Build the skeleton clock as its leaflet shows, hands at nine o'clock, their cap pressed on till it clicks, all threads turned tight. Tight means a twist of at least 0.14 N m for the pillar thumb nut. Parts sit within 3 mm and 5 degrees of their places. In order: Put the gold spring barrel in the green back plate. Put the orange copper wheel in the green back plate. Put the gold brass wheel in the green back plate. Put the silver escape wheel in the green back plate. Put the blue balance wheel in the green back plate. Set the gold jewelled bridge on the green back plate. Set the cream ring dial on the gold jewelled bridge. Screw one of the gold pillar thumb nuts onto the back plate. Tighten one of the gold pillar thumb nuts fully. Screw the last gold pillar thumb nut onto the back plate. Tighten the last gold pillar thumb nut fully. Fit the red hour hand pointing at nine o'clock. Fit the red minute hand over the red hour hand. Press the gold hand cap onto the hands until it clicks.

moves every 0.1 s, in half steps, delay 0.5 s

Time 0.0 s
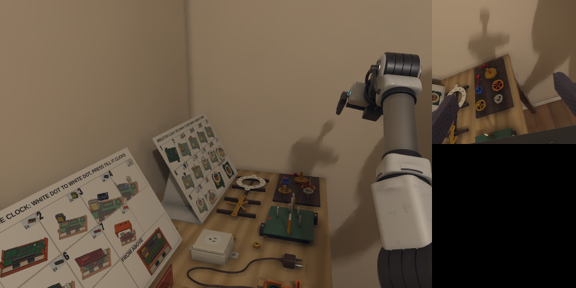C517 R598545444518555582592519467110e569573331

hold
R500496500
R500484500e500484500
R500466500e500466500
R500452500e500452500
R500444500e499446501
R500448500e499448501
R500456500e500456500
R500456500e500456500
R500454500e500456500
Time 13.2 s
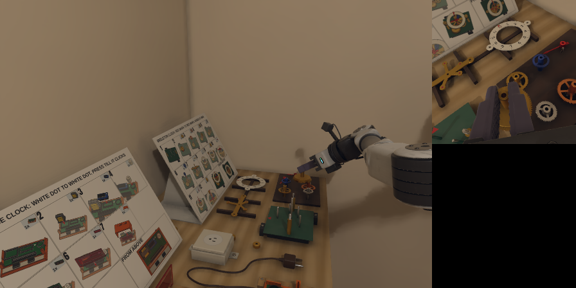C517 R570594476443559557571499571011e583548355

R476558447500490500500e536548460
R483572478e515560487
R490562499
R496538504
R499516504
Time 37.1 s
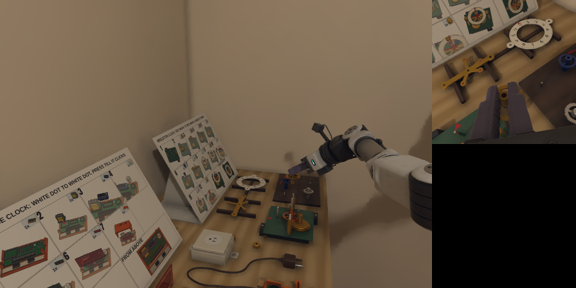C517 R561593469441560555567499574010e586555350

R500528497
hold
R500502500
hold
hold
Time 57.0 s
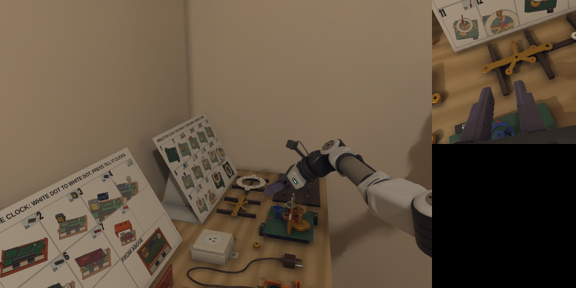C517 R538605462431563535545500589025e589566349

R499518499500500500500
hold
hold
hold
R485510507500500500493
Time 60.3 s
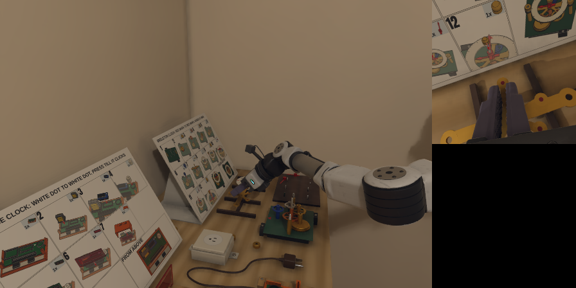C517 R516614478435568533545499589007e581566374

R575462439
R574462441
R568478446
R558496454
R536516471
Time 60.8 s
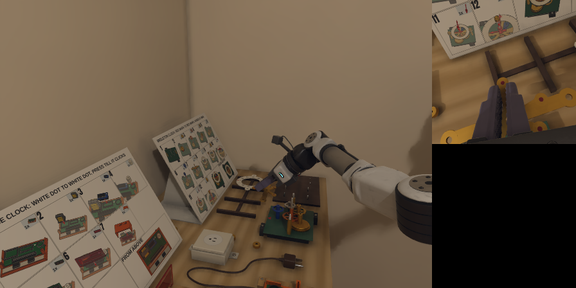C517 R535603463435568533545499589007e585562356

R515528487
R504524499
hold
hold
hold
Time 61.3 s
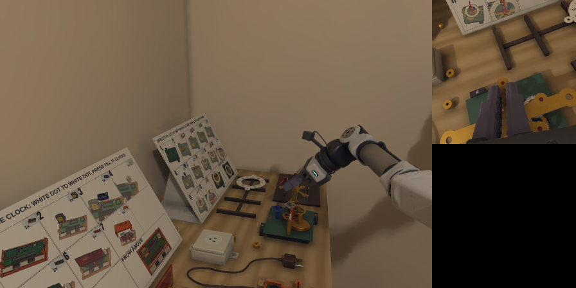C517 R553597449435568533545500589007e592560340

R485504507499500499500
R473506513
R479506510
R493504504
R500504500
R500506500
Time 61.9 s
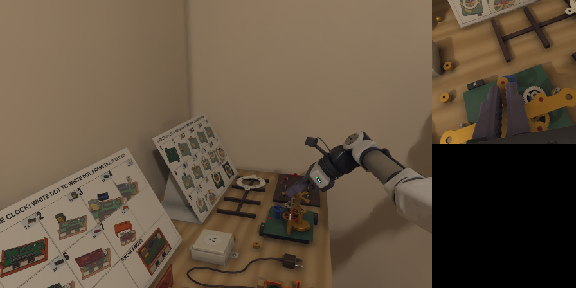C517 R554601448435569533545500589007e594562339

R500508500
R500508500
hold
R500502500
hold
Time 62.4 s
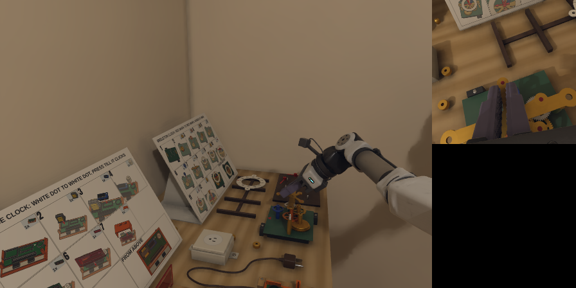C517 R550603450436569533545500589007e592562341

hold
R500506500
R500514500
R500518500
R501518499
R501512499
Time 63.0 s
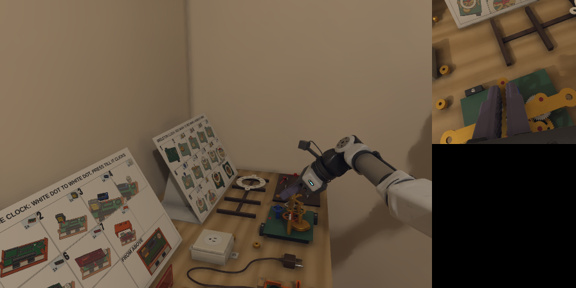C517 R550604450436569533545500589007e592563341

hold
hold
hold
R500506500
R500514500
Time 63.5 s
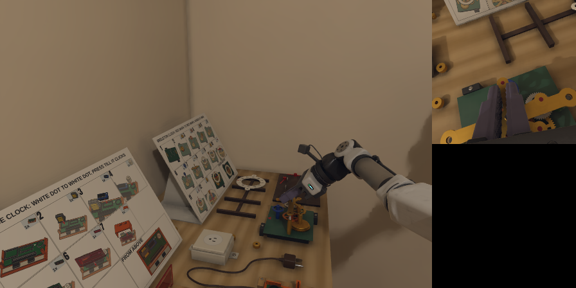C517 R550608450436569533545500589007e593565341

R500518500
R500516500
hold
hold
R500502500500500500514
hold
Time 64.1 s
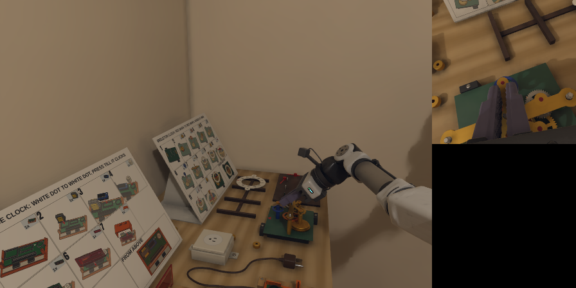C517 R550610450436569533545500589007e593566341

R500500500
hold
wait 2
R500496500
R499482504
R496468516500502500500
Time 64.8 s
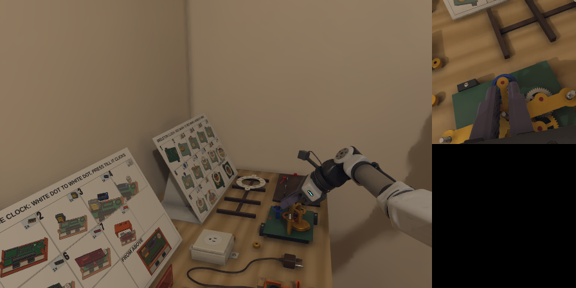C517 R550611450436569533545500589018e593567341

R490470545500508500500
R480484575500512500500
R475496598501516501500
R474502605501518501500
R474504608501518501500
R474504608500518503500
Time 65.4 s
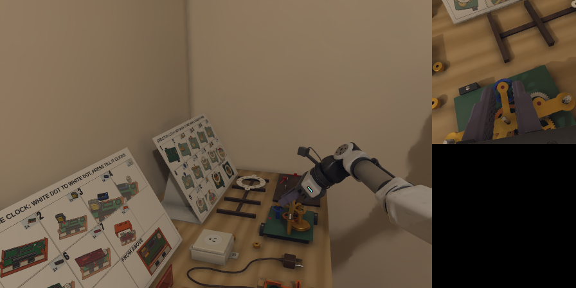C517 R550608452436569533546500589021e592565342

R474504608500518503500
R475504607501518501500
R477508599501518501500
R479512585501516501500
R487522554501510501500
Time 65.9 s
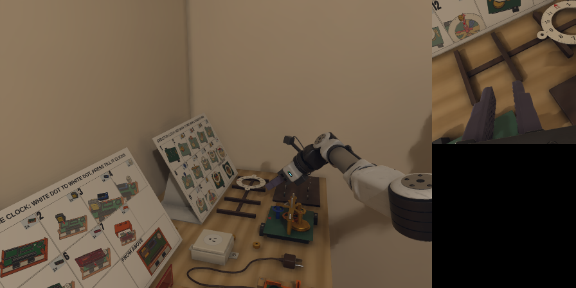C517 R543606476441569542557500582021e583563361

R493530524
R499522507501502501500
R499508501
hold
hold
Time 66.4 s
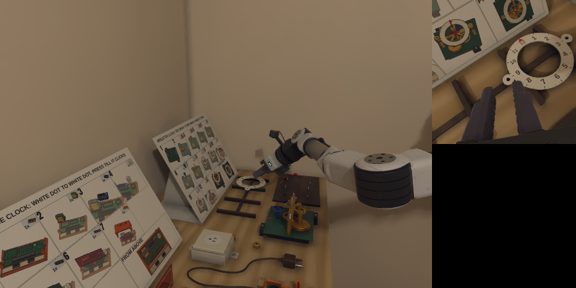C517 R537609502447568551569500572021e579561383

R488512513500500500514
R475524526
R464532538
R460532539
R468532533501500499500
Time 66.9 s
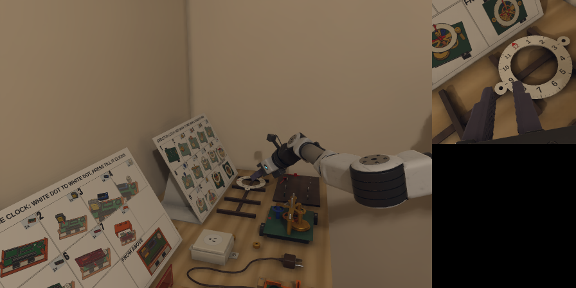C517 R536612505448567552571500571021e580564386

R476530525
R485528516
R490524510
R496516504
hold
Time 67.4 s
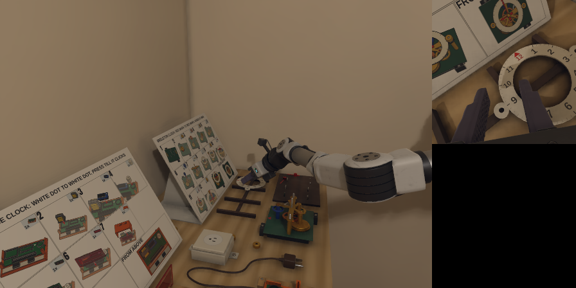C517 R528619513448567552571500571035e581565395

hold
hold
R500500500500500500478
hold
hold
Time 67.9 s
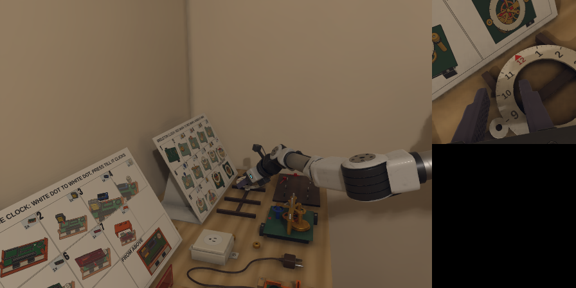C517 R525625516448567553571499571035e582568401

hold
hold
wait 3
R499490501500500500492
R499472501
R503454491
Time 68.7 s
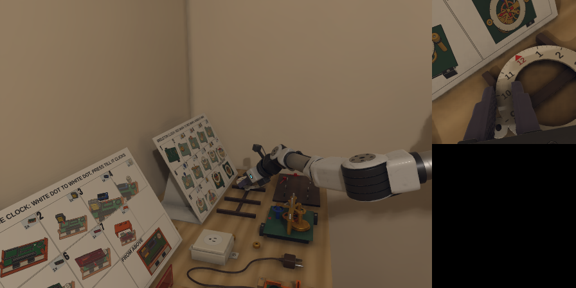C517 R525625516448567553571499571019e582568401

R507442473
R512444447
R521456420
R526468403
R528472396
R529472395
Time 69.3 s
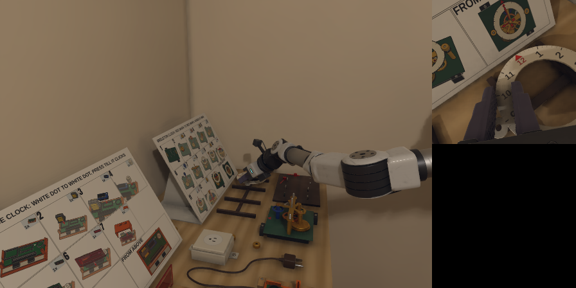C517 R526618515448567553571499571018e581566399

R529472395
R529472395
R529472395
R529472395
R529472395
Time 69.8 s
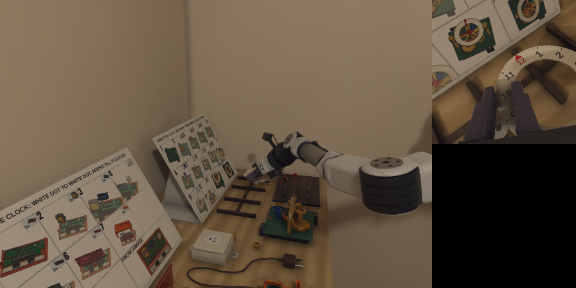C517 R532608493448567553571499571018e580562376

R529472395
R529474395
R525492405
R521524420
R516546446
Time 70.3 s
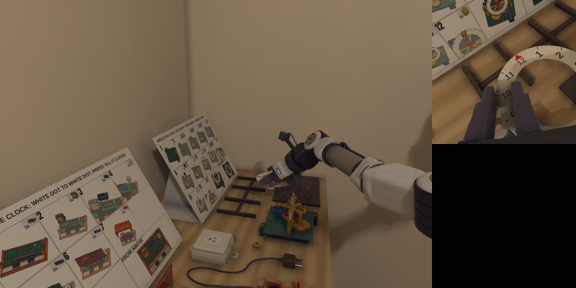C517 R540600465448567553571499571018e587557349

R508550474
R501536493
hold
R501504499
hold
